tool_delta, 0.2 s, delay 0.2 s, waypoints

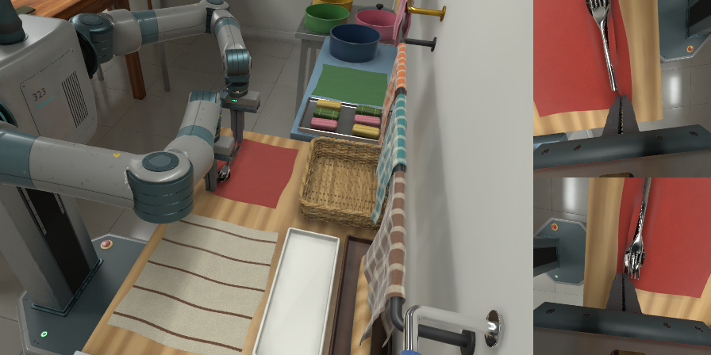R -130 783 836, 0 100 0, 97 0 -25, 2. L -68 783 1060, 0 100 -1, -97 0 25, 3. Base. Camera 1616, 2 67 75, 100 -3 0

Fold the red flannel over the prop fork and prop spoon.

R500504503499500500502 L500495503500500499502 B500500500
